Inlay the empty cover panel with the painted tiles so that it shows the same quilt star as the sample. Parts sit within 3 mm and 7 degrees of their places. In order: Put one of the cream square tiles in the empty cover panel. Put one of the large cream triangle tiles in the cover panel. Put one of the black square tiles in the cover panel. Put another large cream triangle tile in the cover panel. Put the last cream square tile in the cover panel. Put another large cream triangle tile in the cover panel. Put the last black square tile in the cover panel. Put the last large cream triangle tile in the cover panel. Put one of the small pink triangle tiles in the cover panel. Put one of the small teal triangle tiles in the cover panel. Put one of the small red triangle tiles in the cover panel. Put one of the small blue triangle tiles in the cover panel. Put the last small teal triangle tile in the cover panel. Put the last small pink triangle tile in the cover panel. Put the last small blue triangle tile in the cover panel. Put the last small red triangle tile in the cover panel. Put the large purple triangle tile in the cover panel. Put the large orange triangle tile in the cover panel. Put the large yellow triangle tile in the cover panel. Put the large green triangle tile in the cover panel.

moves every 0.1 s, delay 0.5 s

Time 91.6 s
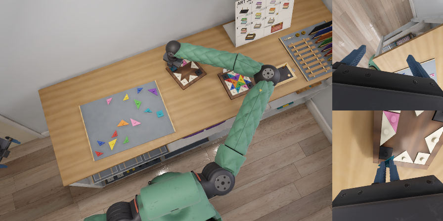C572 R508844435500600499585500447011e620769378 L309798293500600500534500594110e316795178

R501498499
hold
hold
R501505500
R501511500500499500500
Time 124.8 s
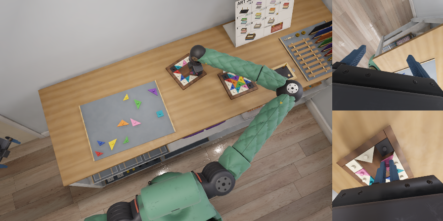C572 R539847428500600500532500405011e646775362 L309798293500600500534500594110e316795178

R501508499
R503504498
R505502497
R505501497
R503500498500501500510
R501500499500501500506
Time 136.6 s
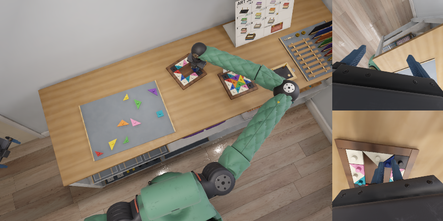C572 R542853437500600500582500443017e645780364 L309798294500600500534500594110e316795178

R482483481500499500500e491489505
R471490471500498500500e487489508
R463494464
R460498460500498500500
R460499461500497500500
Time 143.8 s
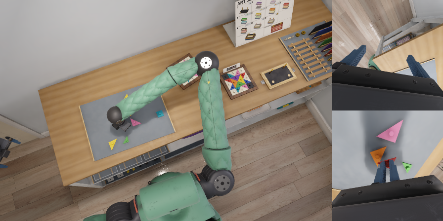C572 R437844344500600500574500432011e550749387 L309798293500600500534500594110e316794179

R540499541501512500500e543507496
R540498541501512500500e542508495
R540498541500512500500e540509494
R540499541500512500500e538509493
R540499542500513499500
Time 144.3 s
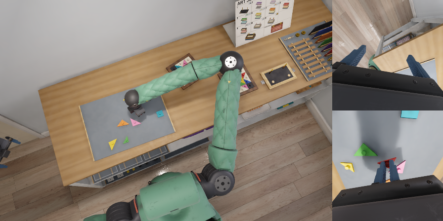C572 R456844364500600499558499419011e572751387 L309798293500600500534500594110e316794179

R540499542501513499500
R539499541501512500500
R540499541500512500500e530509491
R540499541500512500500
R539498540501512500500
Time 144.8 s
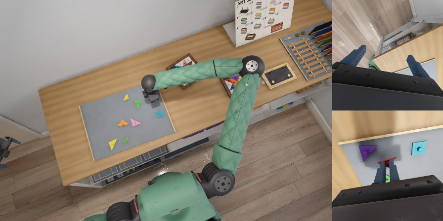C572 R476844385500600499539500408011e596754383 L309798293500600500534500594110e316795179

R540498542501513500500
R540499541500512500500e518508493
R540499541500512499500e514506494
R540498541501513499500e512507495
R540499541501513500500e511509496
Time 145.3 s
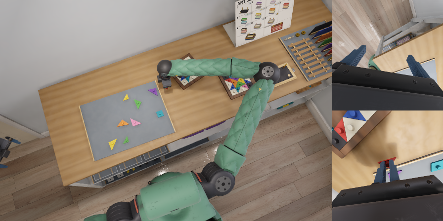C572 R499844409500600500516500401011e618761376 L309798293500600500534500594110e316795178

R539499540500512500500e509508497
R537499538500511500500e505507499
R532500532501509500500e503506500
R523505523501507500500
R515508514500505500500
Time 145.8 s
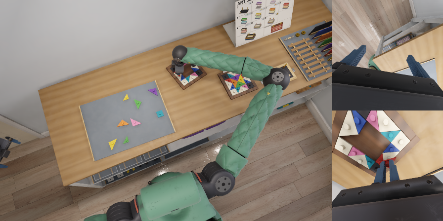C572 R519844430500600500493500400011e629765372 L309798293500600500534500594110e316795178

R508507507
hold
R501499500501500500500
hold
hold
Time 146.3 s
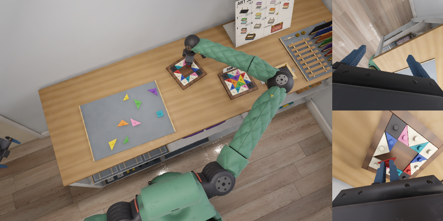C572 R533846445500600499478499402011e633769370 L309798293500600500534500594110e316795178

R502505500
R503511501500501500500e496511506
R503513500e498516506
R503509500e497514506
R503504502e496508505
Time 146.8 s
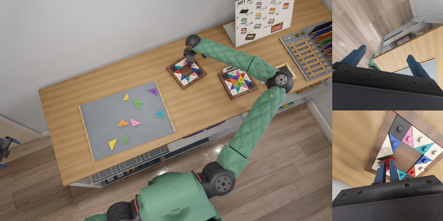C572 R534847446500600500477500403011e633769370 L309798293500600500534500594110e316795178

R504502503
R503501503
R503501501500500500510
R502501501500500500506
hold
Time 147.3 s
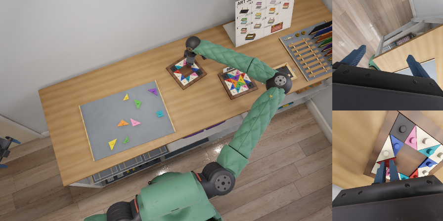C572 R534852446500600500476500403011e634774371 L309798294500600500534500594110e316795178

hold
R501497499
R501488499
R499480498500499500507
R492478491500496500500
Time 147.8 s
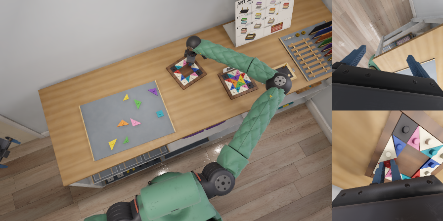C572 R535853448500600500476500403017e634775371 L309798294500600500534500594110e316795178

R482483483500492500500
R470490474500487500500e485492508
R462495468500483500500e480492511
R458498464500481500500e477494513
R459499464500482500500e476494513
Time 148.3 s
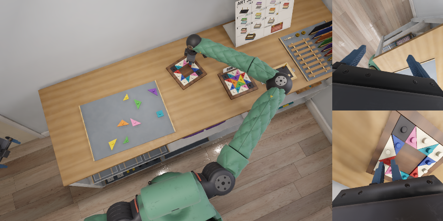C572 R535848447500600500477500403024e634774371 L309798293500600500534500594110e316795178

R459500464500482501500e475494513
R457499463500481501500e470495515
R459499465499481500500e469495515
R458498464499481500500e467494515
R459498465500482501500e464495515
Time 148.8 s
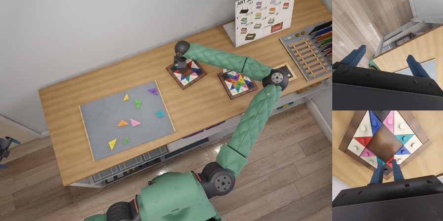C572 R515844431501600500507500400024e626769374 L309798293500600500534500594110e316795178

R458499464500482501500e463495515
R462499467500483500500e463496514
R468500471500485500500e467498512
R478503480500490501500e475501509
R486505487499493501500
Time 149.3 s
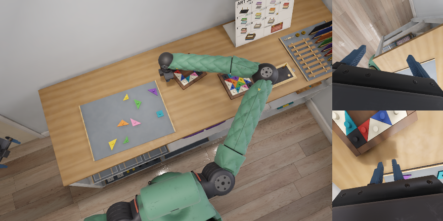C572 R494844414501600500537500407024e615766379 L309798293500600500534500594110e316795179

R494504493
hold
hold
hold
R501508499
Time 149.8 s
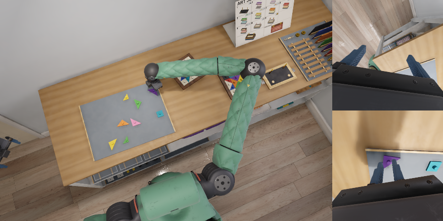C572 R477846400500600500560500420024e600763385 L309798293500600500534500594110e316794179

R500517499
R501516499
R501508500
R501502500
R501500499501500500476
hold
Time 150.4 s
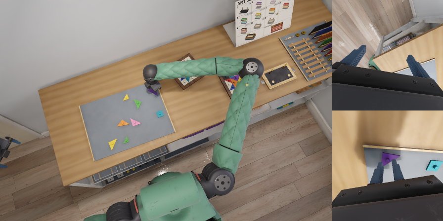C572 R476849399500600500561500420024e598765386 L309798293500600500534500594110e316795178

hold
R501499500
R501497500
R501489500
R503481501500501500500e498492498
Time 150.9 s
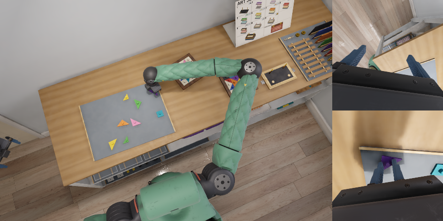C572 R476853399500600500560500420024e598767387 L309798293500600500534500594110e316795178

R508479505500508500500
R515482511500516500500
R523489518500526500500
R529495523500532500500e519499493
R532499525500535500500e519501493
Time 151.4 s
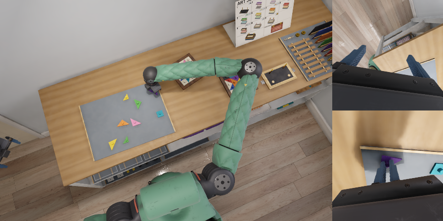C572 R476849399500600500560500420011e599765386 L309798294500600500534500594110e316795178

R532499525500536500500e518501493
R532498525500536500500e517502493
R531498524501535500500e516501493
R532499526501536500500e514503494
R532499526500536500500e514503494
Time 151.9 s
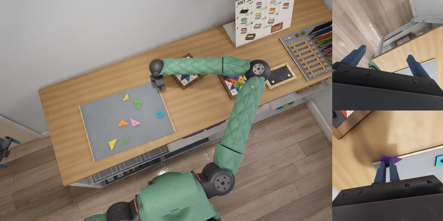C572 R487844409500600500518500402011e608763382 L309798294500600500534500594110e316795179

R532499525500536500500e511503495
R532499525500536500500e511503495
R531499525500535500500e509503496
R531498525500535500500e509504496
R529499523501532499500e506502497
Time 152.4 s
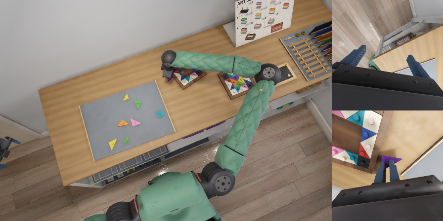C572 R504844422500600500455500411011e619764377 L309798293500600500534500594110e316795178

R525500519501528499500e504501498
R519504514501521500500e502504500
R512508509500513500500e501511503
R506507504500506500500e498511505
hold
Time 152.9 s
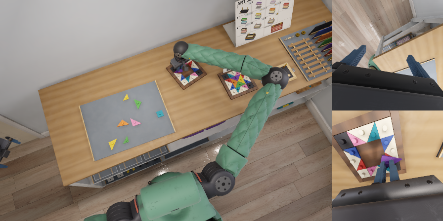C572 R518844434500600499413499450011e626765373 L309798293500600500534500594110e316795178

hold
hold
hold
hold
R501505500
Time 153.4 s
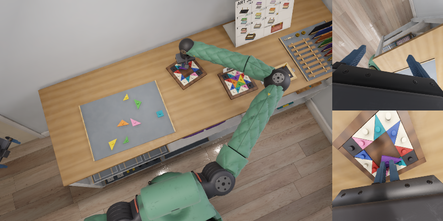C572 R525847440500600500403500475011e629768372 L309798294500600500534500594110e316795178

R501511500
R501512500
R501509500
R501504501
R500502501
hold
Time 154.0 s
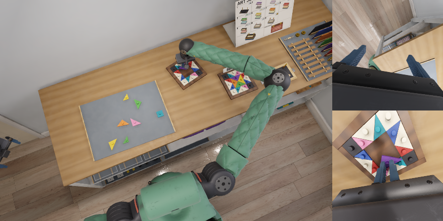C572 R525849439500600500403500475011e629769373 L309798293500600500534500594110e316795178

R501500500500501500510
R501500500500501500506
hold
R501499499
R501497499
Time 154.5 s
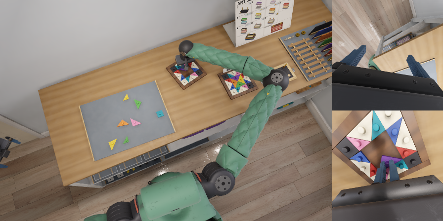C572 R524852440500600500403500475011e629770373 L309798293500600500534500594110e316795178

R501489499
R500480498500499500507
R493478491500498500500
R484483482500497500500e490490503
R473490472500495500500e485490506
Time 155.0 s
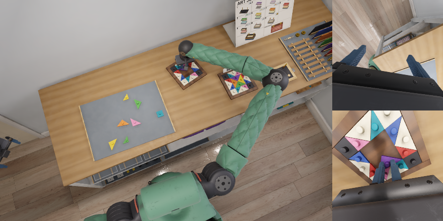C572 R524853440500600500403500476017e628770373 L309798293500600500534500594110e316795178

R466495464500494500500e480491509
R463498461500493500500e478492510
R462499461500493501500e475492511
R463499461499493501500e473493512
R462498460499493500500e470492513
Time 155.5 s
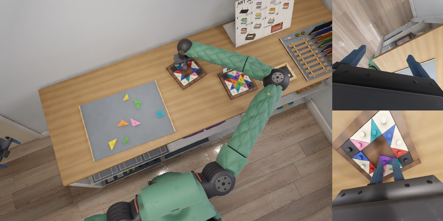C572 R519845435500600500404500473024e626766373 L309798293500600500534500594110e316795178

R463499460500493500500e467493513
R463499461500493501500e467493512
R463499461500493501500e464493512
R463498461500493500500e462492512
R463499461500494500500e460493512
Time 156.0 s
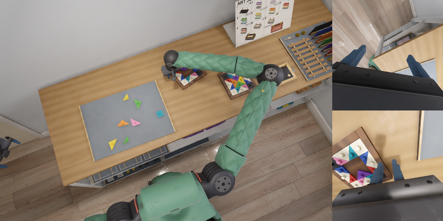C572 R499844415500600500408500461024e615761378 L309798293500600500534500594110e316795178

R463499461499494501500e459494511
R463499461499493501500e457494510
R464499461500493500500e455494509
R462499460500493500500e452495508
R462499460500493501500e451495506
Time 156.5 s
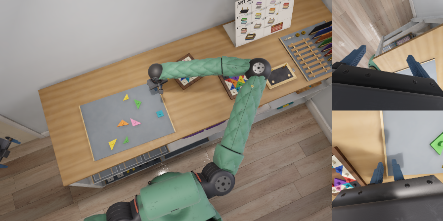C572 R479844395501600501413501450024e598755383 L309798293500600500534500594110e316795178

R463499461500493501500e452496505
R463498461500493501500e450497504
R463498461499493500500e448498502
R463499461499493500500e447499500
R466499464500494500500
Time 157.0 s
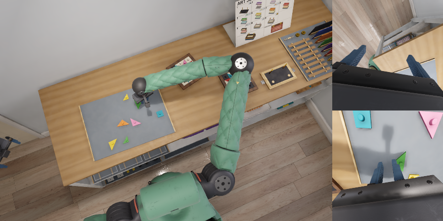C572 R459845375501600500420501440024e577751386 L309798293500600500534500594110e316795179

R472499470500495501500
R479502477500496501500
R487505485500497501500
R494504492
hold
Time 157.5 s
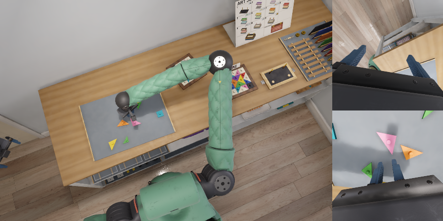C572 R439844356501600500428501430024e552748386 L309798293500600500534500594110e315795179

hold
hold
hold
R501509500
R501518500
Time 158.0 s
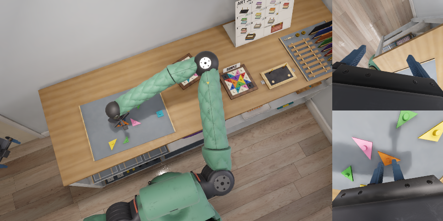C572 R430846347500600500432500427024e543749386 L309798293500600500534500594110e315794179

R501517500
R501507500
R501501500500500500500
R502500499
R502499499500500500476
R501499500
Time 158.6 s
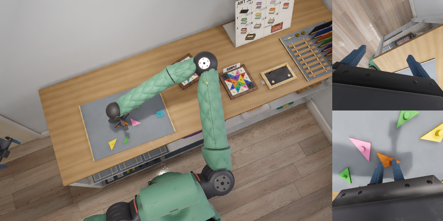C572 R430851347500600500432500427024e542752387 L309798293500600500534500594110e315795179

hold
hold
R501497499
R501489499e497496498
R503481501500501500500e502492497
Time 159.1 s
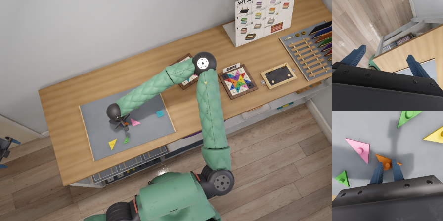C572 R430853347500600500432500427024e542752387 L309798293500600500534500594110e315795179

R511478508500503500500e512492498
R521483516500507500500
R531489527500511500500
R538495534500513500500
R543498538500515500500
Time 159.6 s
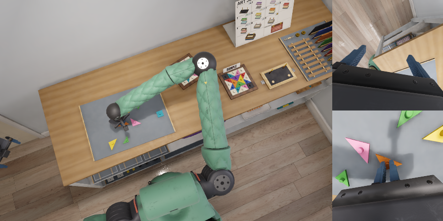C572 R430851347500600500432500427011e542751387 L309798294500600500534500594110e315795179

R543499537500515500500e545504500
R543499538500515500500e545504498
R543498538500515499500e543505497
R543499537501515499500e541507496
R542499537501515500500e539506494
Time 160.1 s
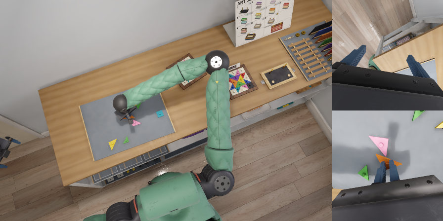C572 R442844358500600500422500437011e558748387 L309798293500600500534500594110e315794179

R542499538500515500500
R542498538500515500500
R543499537500515499500
R544499538501515499500e534509491
R542499537501515500500e530508491
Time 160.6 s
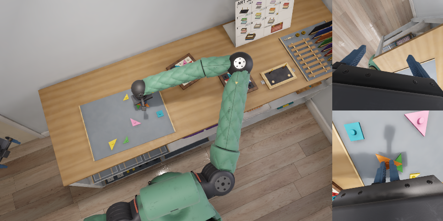C572 R466844379500600500407500463011e589751384 L309798293500600500534500594110e316795179

R542498537500515500500e529509491
R542498537500515500500e527510491
R543499538500515500500e525510491
R543499538501515500500e524513492
R543499537501514499500e524524495
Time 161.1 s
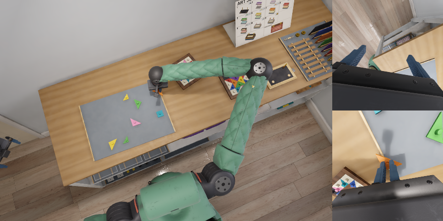C572 R488845399500600500401500489011e610755378 L309798293500600500534500594110e316795179

R539499534500513499500e519524497
R534501530500512500500e514517497
R524504522501509500500e507507498
R517508513501506500500
R508506506
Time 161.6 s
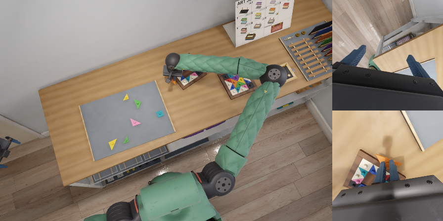C572 R508844417500600500401500514011e623760373 L309798293500600500534500594110e316795178

R504502502500501500500
R501499500
hold
hold
hold
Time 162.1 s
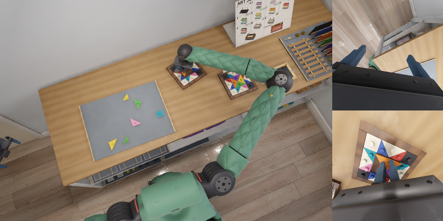C572 R523846430500600500405500532011e632767370 L309798293500600500534500594110e316795178

R501505500
R501511500
R501513500
R500509499
R500505499
R499502499
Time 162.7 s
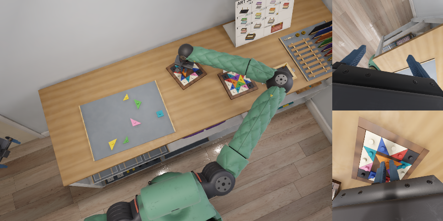C572 R523848431500600500405500533011e632768370 L309798293500600500534500594110e316795178

R500500499
R501500499500500500510
R501500499500500500506
hold
hold
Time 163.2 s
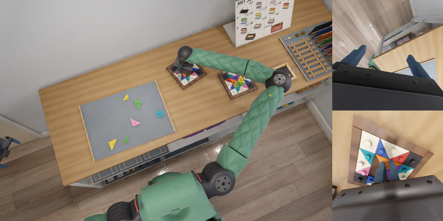C572 R523852431500600500405500533011e632770371 L309798293500600500534500594110e316795178

R501497500
R501489500
R500480498500500501507
R493478490
R484483480e490488503
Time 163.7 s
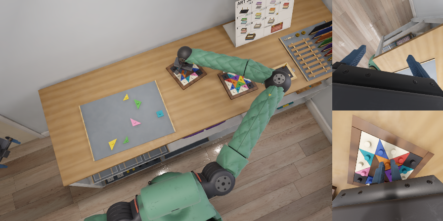C572 R522853431500600500405500532017e631770372 L309798293500600500534500594110e316795178

R474490470
R467494463
R465498460
R465499460e473489512
R464499458500499500500e468488513
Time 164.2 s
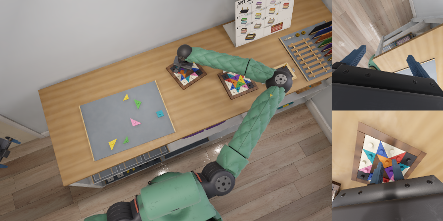C572 R519846427500600500405500533024e631767371 L309798293500600500534500594110e316795178

R464499458e467488513
R464499458e466490513
R464499459e463489513
R464499458e461490513
R464499459e459490512
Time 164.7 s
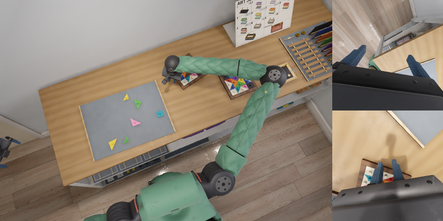C572 R501844407500600500405500532024e620761375 L309798294500600500534500594110e316795178

R464499459e457489511
R465499459e455490510
R464498459e453491510
R464499458e451492509
R464499459e450492507
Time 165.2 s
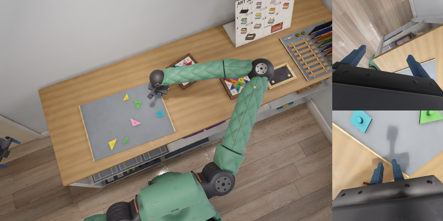C572 R481844386500600500405500532024e602754381 L309798293500600500534500594110e316795179

R464499458e448492505
R464498458e446492503
R465498460e447494501
R464498459e445495499
R464499459500499500500e444496497
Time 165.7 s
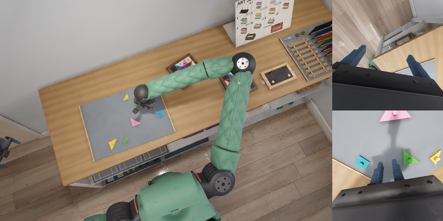C572 R462845365500600500405500532024e580748385 L309798293500600500534500594110e316794179

R464499459e445497496
R465499459e445498494
R465498459e445498491
R465499460e446499489
R468499463e450501488
